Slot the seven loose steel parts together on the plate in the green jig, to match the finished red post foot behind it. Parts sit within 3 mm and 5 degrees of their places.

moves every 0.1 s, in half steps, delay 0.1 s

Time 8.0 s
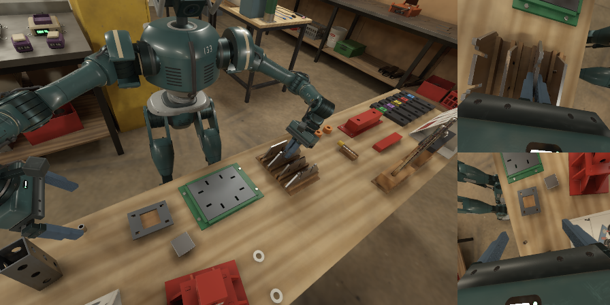C546 R434611311543587523546500411110e387591364 L571646396461589476447499585006e597618482

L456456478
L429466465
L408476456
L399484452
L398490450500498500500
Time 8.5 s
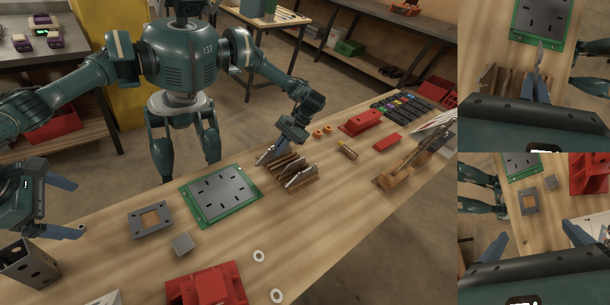C546 R434611311543587523546500411110e387591364 L552639387461589476447499585006e594621465

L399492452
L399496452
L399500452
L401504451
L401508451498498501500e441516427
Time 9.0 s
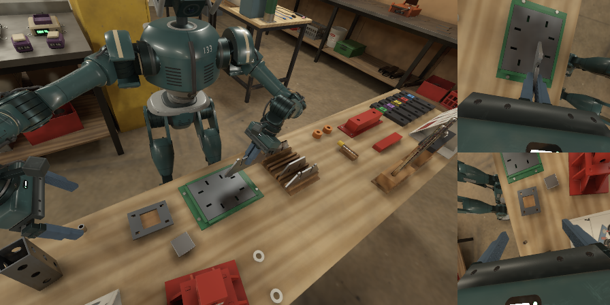C546 R434611311543587523546500411110e387591364 L525639373461589476447500585000e582625443

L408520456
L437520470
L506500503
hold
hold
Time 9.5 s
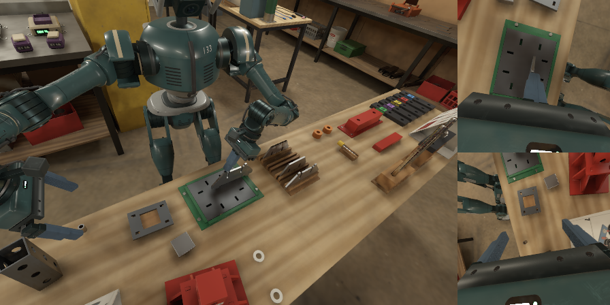C546 R434611311543587523546500411110e387592364 L516640369461589475446500584000e577626436

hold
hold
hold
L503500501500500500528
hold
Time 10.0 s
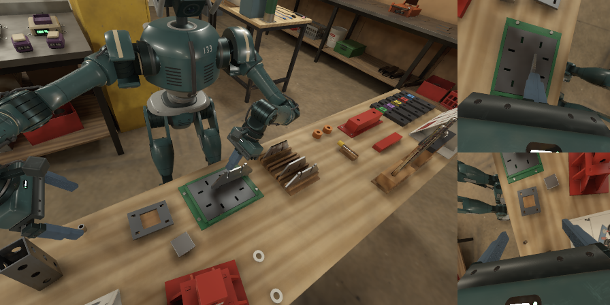C546 R434611311543587523546500411110e387591364 L516639369461589475446500584002e577626436

L500500500
hold
hold
hold
hold
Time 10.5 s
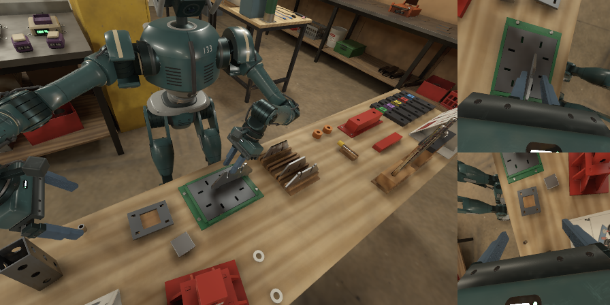C546 R434611311543587523546500411110e387591364 L516640369461589475446500584028e577626436

L509506504497500504500
L521514509496502509500
L524530512496502509500
L516542509498502505500
L506542503
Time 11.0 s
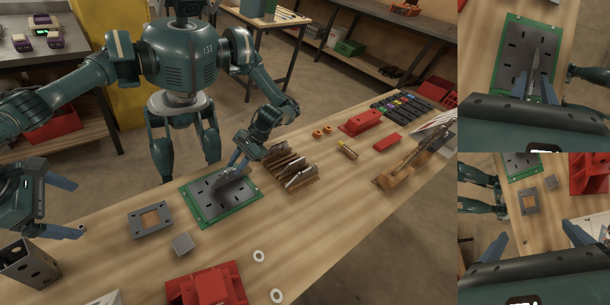C546 R434611311543587523546500411110e387591364 L520646371456586474447499585028e580630443

L503534501
L500522500
L499512498
L499506498
L500504500
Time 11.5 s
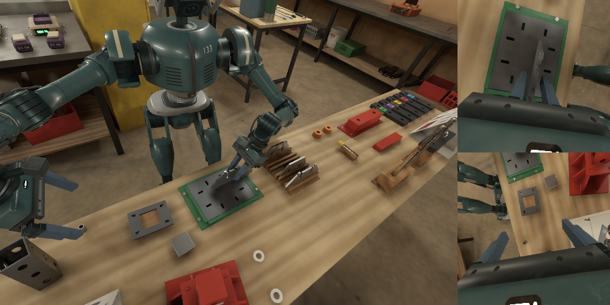C546 R434611311543587523546500411110e387591364 L520651370456586474447499585028e579632445

hold
hold
hold
L500500500498500501472
hold
hold
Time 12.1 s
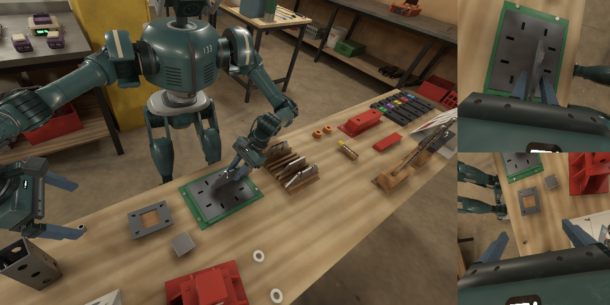C546 R434611311543587523546500411110e387591364 L520651371456585473447499585013e579632446

hold
hold
hold
L500492500
L500478500
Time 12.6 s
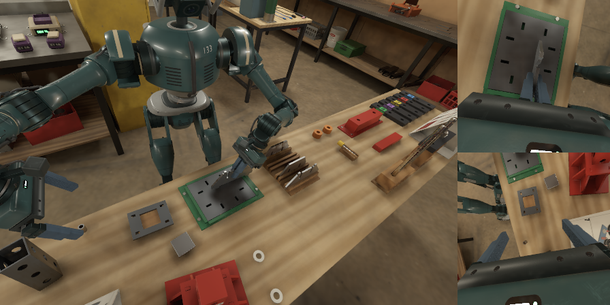C546 R434611311543587523546500411110e387591364 L520651371456585473447499585006e579632446

L497462499500500500500
L495456498
L483462493502500499500
L460474485502500495500
L446488479502500492500e461496448
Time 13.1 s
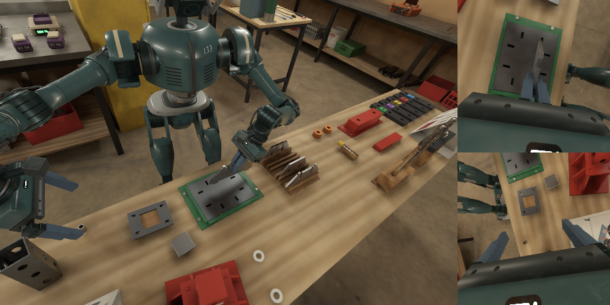C546 R434611311543587523546500411110e387591364 L516642369457587474447499585006e577628439

L444502480502502492500
L455512483502502495500
L474516489501500497500
L491514496
L498510501
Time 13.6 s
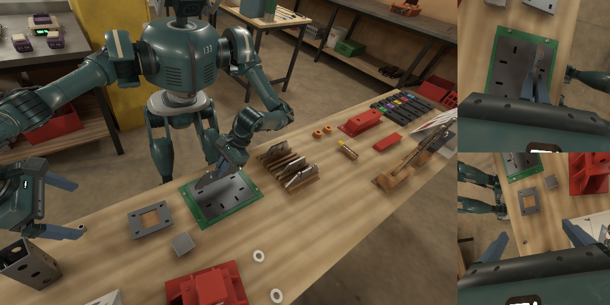C546 R434611311543587523546500411110e387591364 L506645365461589476448500585006e570629431

L500506500
hold
hold
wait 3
L501504502
L501510502
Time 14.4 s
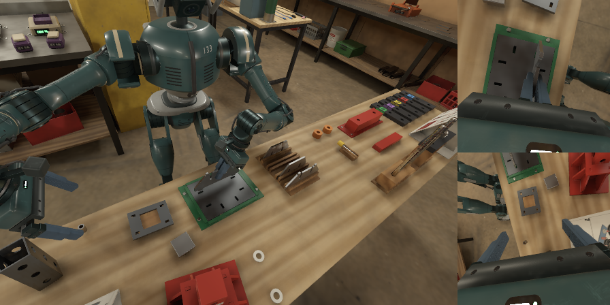C546 R434611311543587523546500411110e387591364 L506647365461589476448500585006e570629432

L501512502
L502510499
L501512502
L501512502
L500510500
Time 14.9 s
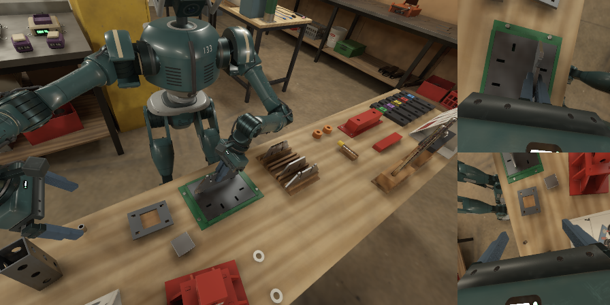C546 R434611311543587523546500411110e387591364 L506651365461589476448500585006e570631433

L500510500
L500506500
L501504502
hold
L501504502502500499500
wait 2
L501506502502500499522
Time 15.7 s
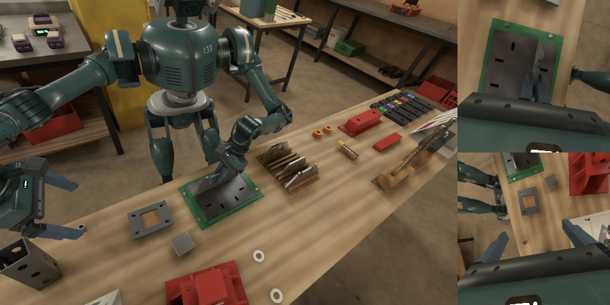C546 R434611311543587523546500411110e387591364 L506652365461589476448500585006e570631434

hold
hold
hold
hold
hold
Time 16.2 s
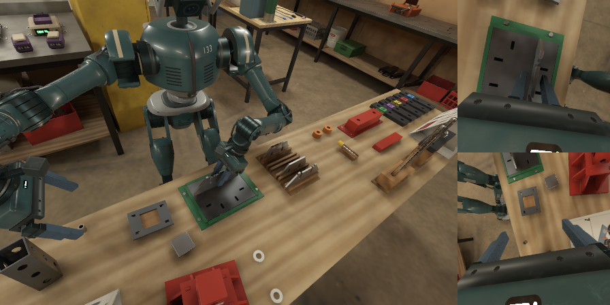C546 R434611311543587523546500411110e387591364 L506653365461589476448500585028e570632434

L499486498
L499462498
L500442500
L504434503
L522438504
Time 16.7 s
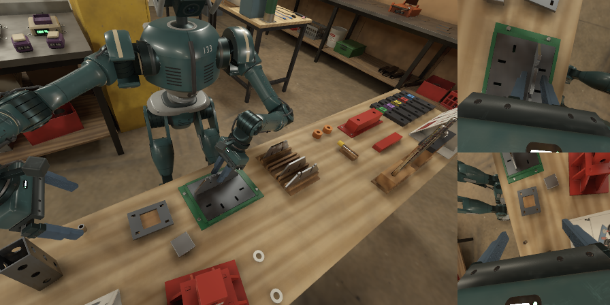C546 R434611311543587523546500411110e387591364 L506644365461589476448500585028e571627430

L554450508498500501500
L584464512e542486532
L601472514499500503500e546490544
L606480516499500503500
L610484514
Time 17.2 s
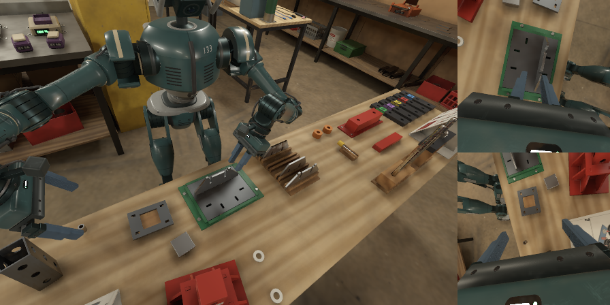C546 R434611311543587523546500411110e387591364 L525633368460588475447500585028e582622439

L610488516499500503500
L610492516
L610496516
L608498515498500501500
L608502515
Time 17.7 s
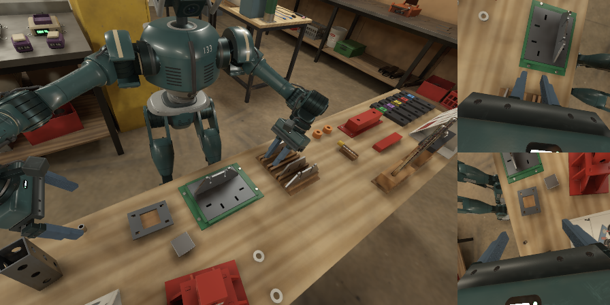C546 R434611311543587523546500411110e387591364 L555630372459587475447500585028e591618452

L610506516498500501500
L608510515e512492527
L601518514498498501500
L578526510
L547528507500500500500
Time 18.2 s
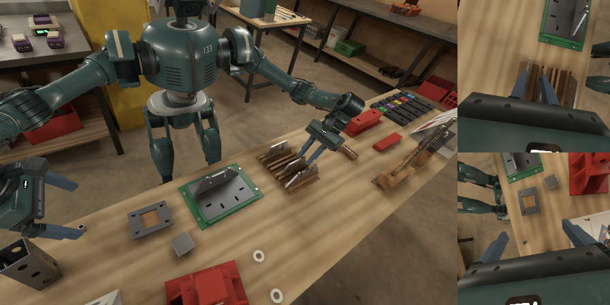C546 R434611311543587523546500411110e387591364 L585634376457586473447501585028e595615459

L520524503
L507518501
L502510499
hold
hold
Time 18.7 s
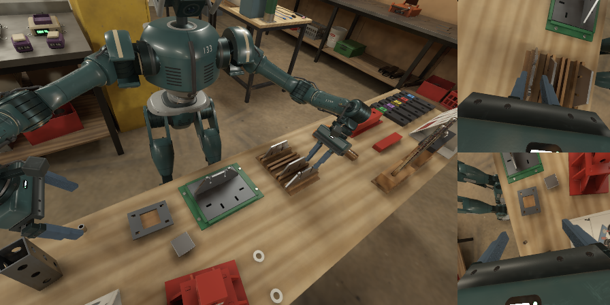C546 R434611311543587523546500411110e387591364 L588638376457586473447500585028e595616460

hold
L491516496
L485532490
L488548490
L494554494501500502500
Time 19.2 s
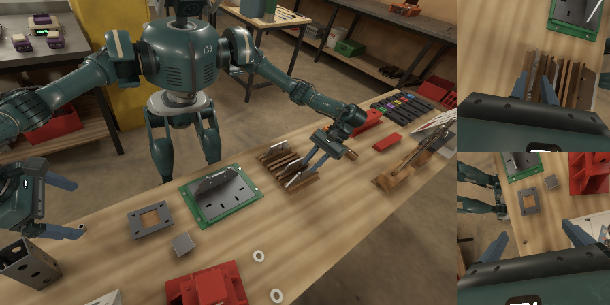C546 R434611311543587523546500411110e387591364 L586646375457586473447500585028e594618460

L497550499
L500538500
L500522500
L500510500
hold
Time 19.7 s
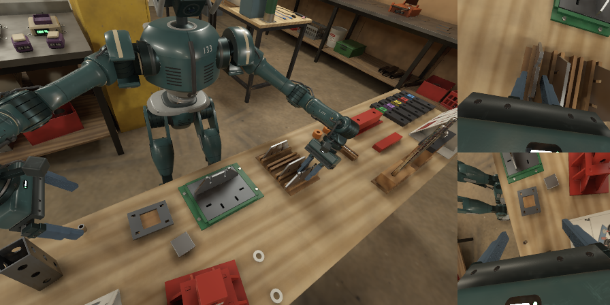C546 R434611311543587523546500411110e387591364 L585653375457586473447500585028e593621461

hold
hold
L500500500502500499472
hold
hold
hold
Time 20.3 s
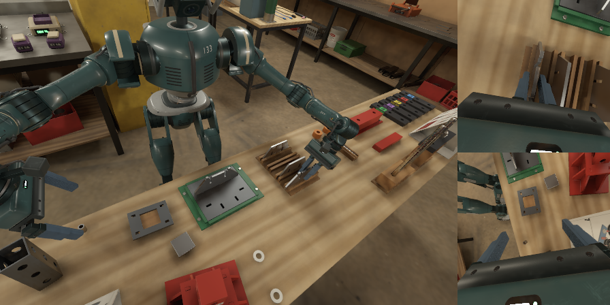C546 R434611311543587523546500411110e387591364 L585653375457587474447499585006e593621461

hold
hold
L500488500
L500470500
L494444497
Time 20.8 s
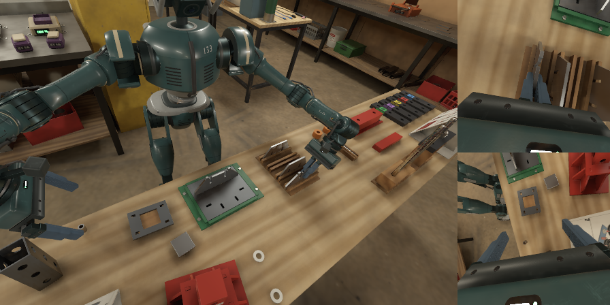C546 R434611311543587523546500411110e387591364 L585651375457587474447499585006e593620460

L481424494
L458422486498500501500
L431436478
L412456475
L405470471e478510459
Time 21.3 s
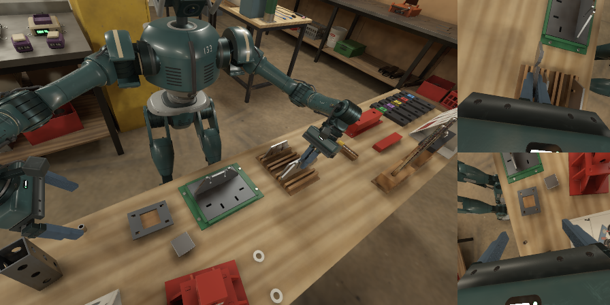C546 R434611311543587523546500411110e387591364 L569634370457587474447500585006e592617454

L402480469
L400488470
L400496470
L402500469
L402506469
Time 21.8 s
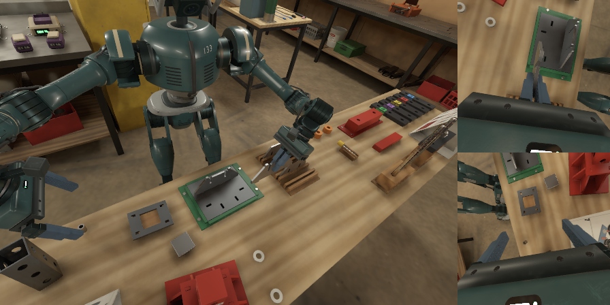C546 R434611311543587523546500411110e387591364 L542632361457586474447500585006e585619441

L403512470
L404518472
L408524472e451520458
L419532475
L435538480
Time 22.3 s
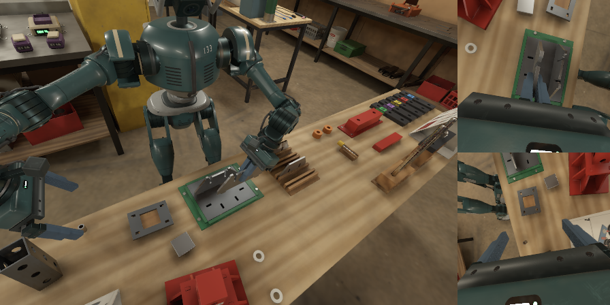C546 R433611311543587523546500411110e387591364 L518639354457586474447500585006e573624430

L458538489
L479530495
L495520498499500498500
L500512500
L500506500
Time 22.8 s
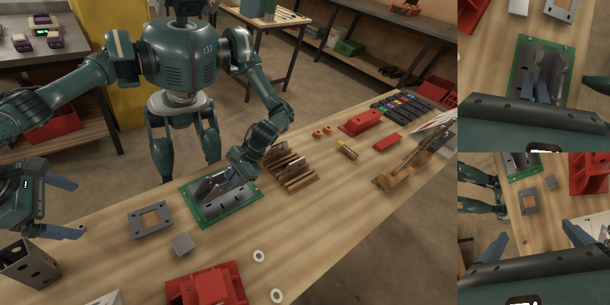C546 R434611311543587523546500411110e387591364 L514646353457586473447500585006e569627429

hold
hold
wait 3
L501506502
L501514502499500503500
L501514502
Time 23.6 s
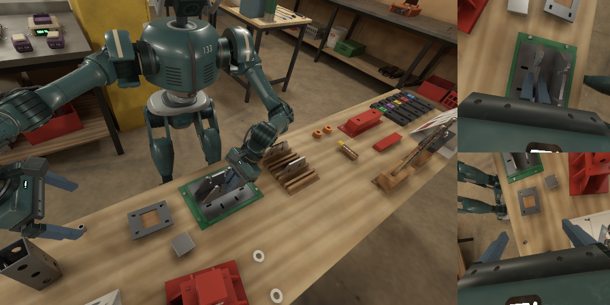C546 R434611311543587523546500411110e387591364 L514648353457586473447500585006e569628430

L503510501
L503510501
L500512500
L500510500
L500510500
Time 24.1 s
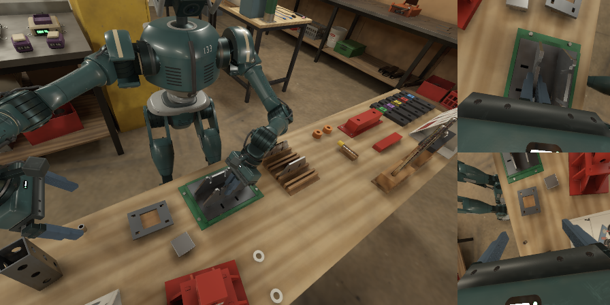C546 R434611311543587523546500411110e387591364 L514652353456586473447500585006e569629431

L501506502
L501504502
hold
hold
L500504500500500500522
hold
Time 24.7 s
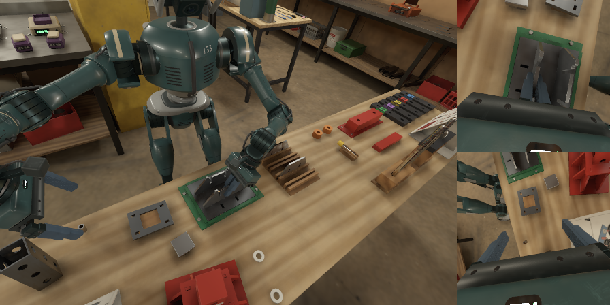C546 R434611311543587523546500411110e387591364 L514653353457586473447500585011e569630431

hold
hold
hold
hold
L500488500
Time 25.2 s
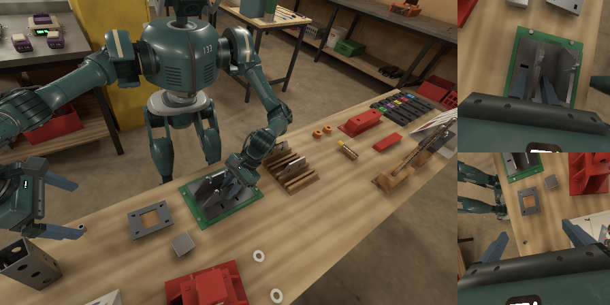C546 R434611311543587523546500411110e387591364 L514653353457586473447500585028e569630431

L500464500
L500444500
L501436502
L512442514
L531452533
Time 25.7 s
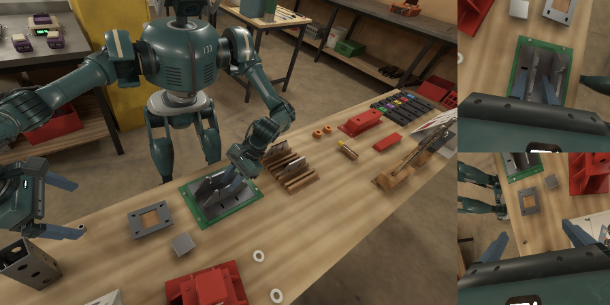C546 R433611311543587523546500411110e387591364 L516639355457586473447500585028e571624429

L552464551502500499500e538496534
L564474565e545502551
L571480573502500499500
L574484576501500497500
L574490576503500496500
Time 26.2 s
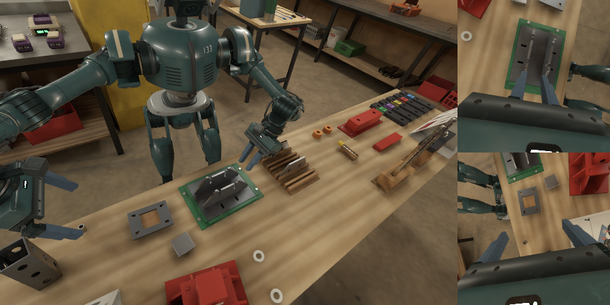C546 R434611311543587523546500411110e387591364 L534632373459587473447501585028e584623444

L574494576
L574496576
L574498576501502497500
L574500576503500496500e532480594
L574504576e525476598
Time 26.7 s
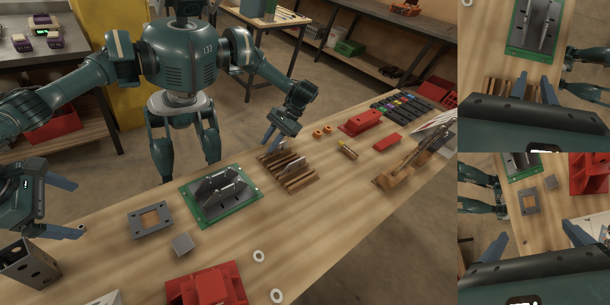C546 R434611311543587523546500411110e387591364 L552631392460588474447501585028e595619468

L574512574502500499500e519472603
L568518568501502497500e513462602
L553524553
L530526531502500499500
L514524513
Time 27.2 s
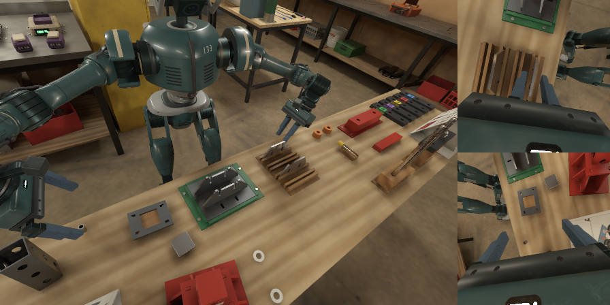C546 R434611311543587523546500411110e387591364 L567637408461589476447500585028e598611492

L504516503
L502508499
hold
hold
hold
L489514497502500499500
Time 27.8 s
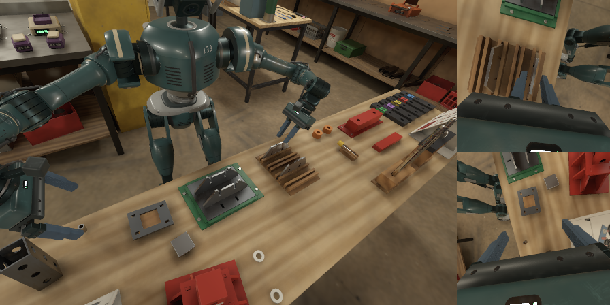C546 R434611311543587523546500411110e387591364 L568639408461589476447500585028e598611493

L483530493
L486546494
L492554498
L497550499
L502536499
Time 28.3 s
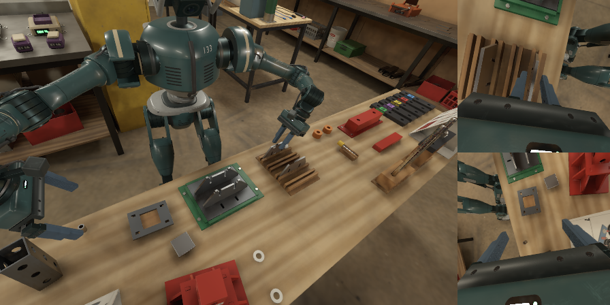C546 R434611311543587523546500411110e387591364 L565649407461589476447500585028e596615493

L502520499
L500510500
hold
hold
hold
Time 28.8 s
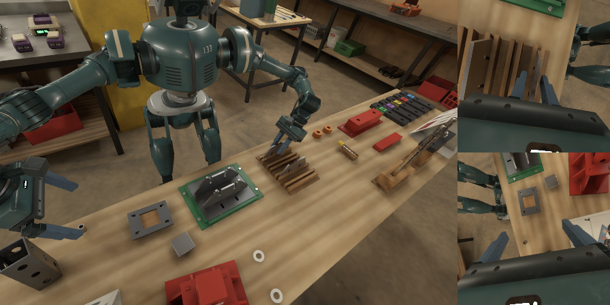C546 R434611311543587523546500411110e387591364 L565653407461589476447500585028e596616493

L500500500500500500472
hold
hold
hold
hold
hold
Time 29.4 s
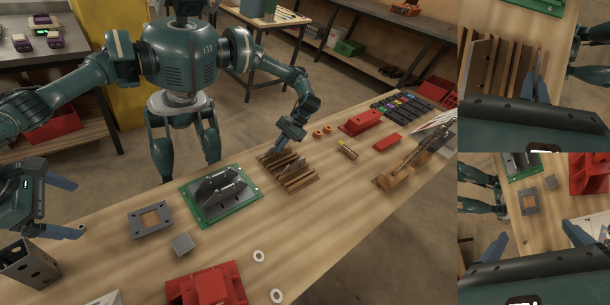C546 R434611311543587523546500411110e387591364 L565653407461589476447500585006e596616493

L500488500
L500468500
L493446495500496500500
L483432484500486500500
L469434471500476500500
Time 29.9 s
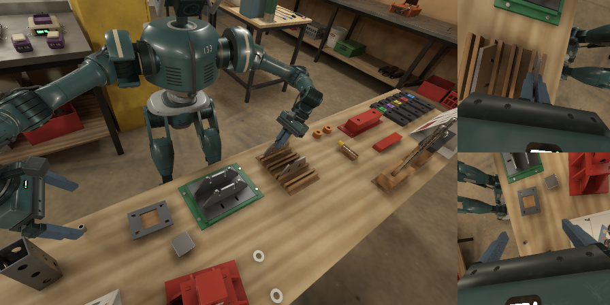C546 R434611311543587523546500411110e387591364 L563643405463589475443499582006e597615490

L456448460500468500500
L450462454500464500500
L450468452498462501500
L450472454498462501500
L449476455500462500500
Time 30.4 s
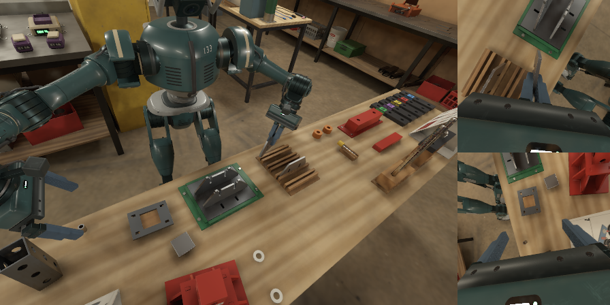C546 R434611311543587523546500411110e387591364 L551633393473589464420500560006e595620472

L449478455501462502500
L450480454498462501500
L451482456498460501500
L451484456500460500500e477482419
L451484456500462500500e481462422
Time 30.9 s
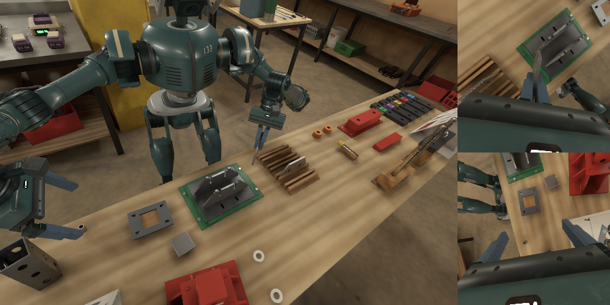C546 R434611311543587523546500411110e387591364 L536628380490589457403500524006e589620449

L451486456498462501500e481452426
L450488457498462501500e475450427
L450488457498462501500e469446428
L451488458501462502500e462442429
L452492457501462502500e458444434
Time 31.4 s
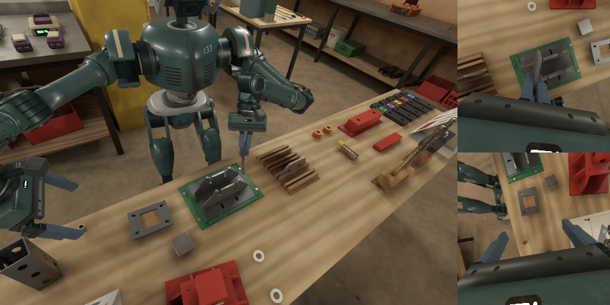C546 R434611311543587523546500411110e387591364 L524625369504589455400500492006e581606429

L451494458498462501500e454444439
L451496458498462501500e449442443
L452498462500462500500e445442448
L455502463500464500500e442446454
L461508469498470501500e447462465
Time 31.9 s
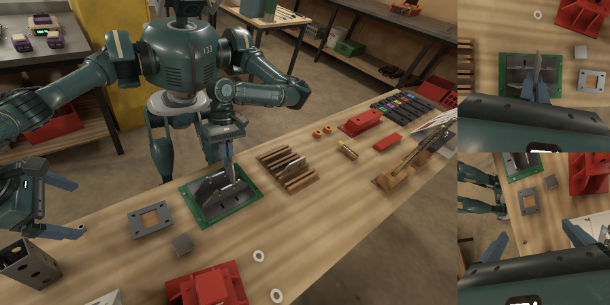C546 R434611311543587523546500411110e387591364 L511626358519589460409501458006e567591414

L469516476498478501500e454484473
L480524484500486500500
L492526493
L500520500
L501514502
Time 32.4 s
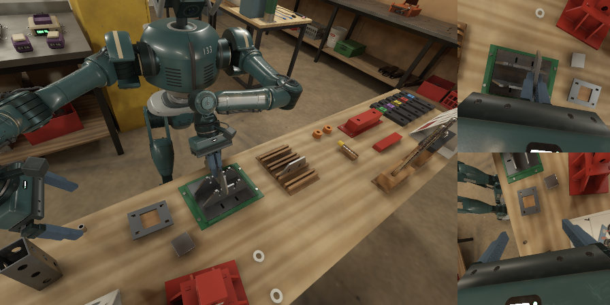C546 R434611311543587523546500411110e387592364 L507632354524589462415500448006e560591410

L500506500500500500500
L500502500
L498500501
hold
hold
hold
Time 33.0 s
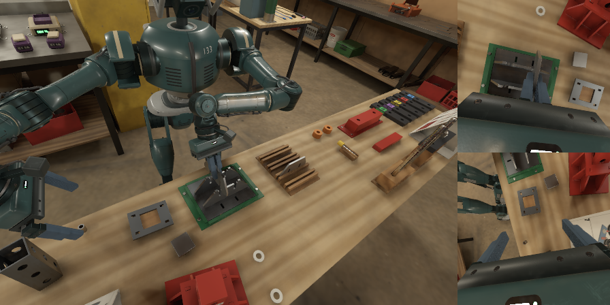C546 R434611311543587523546500411110e387592364 L507633354524589462415500448006e560592410

L500508500
L500518500
L501520502
L501516502
L498522501
L500530500
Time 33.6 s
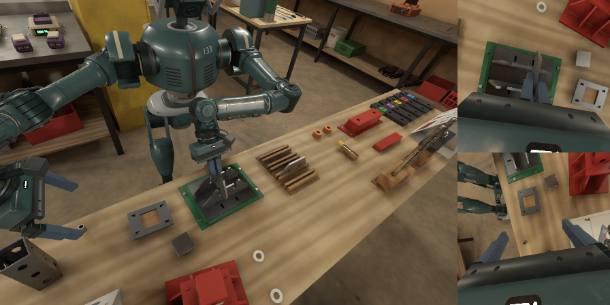C546 R434611311543587523546500411110e387592364 L507638354524589462415500448006e560595410

L500534500
L501530502
L500522500
L500518500
L500520500
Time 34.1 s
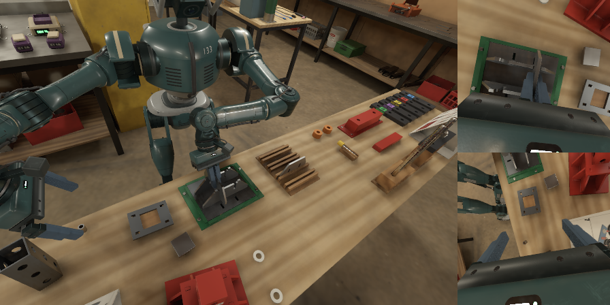C546 R434611311543587523546500411110e387592364 L507646354524589462415500448006e560599411

L498526501
L500524500
L498518501
L500514500
L500512500
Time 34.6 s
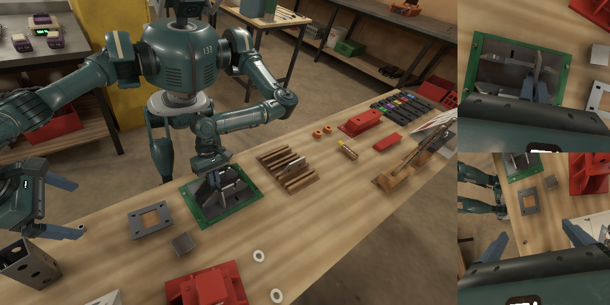C546 R434611311543587523546500411110e387592364 L507652354524589462415500448006e560602411

L500508500
L500506500
hold
hold
L500508500500500500522
hold
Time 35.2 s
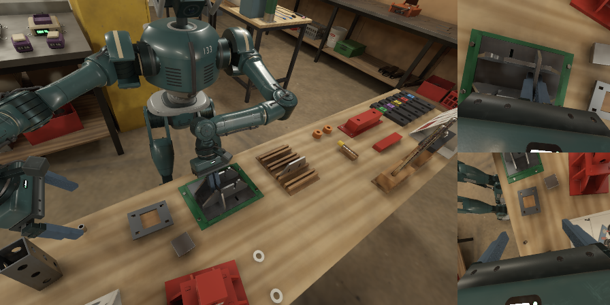C546 R434611311543587523546500411110e387592364 L507653354523589462415500448006e560602411

hold
hold
hold
hold
L500486500
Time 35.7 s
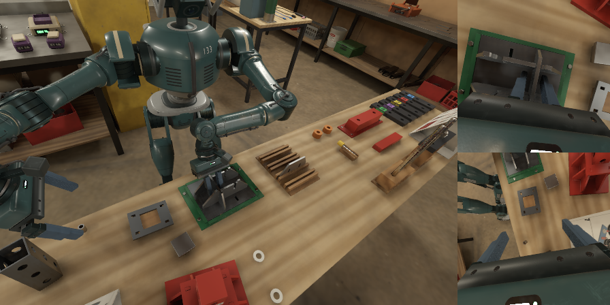C546 R434611311543587523546500411110e387592364 L507654354523589462415500448028e560603412

L498462501
L501442502
L504434503500502500500
L514442506500508500500
L534454513500520500500
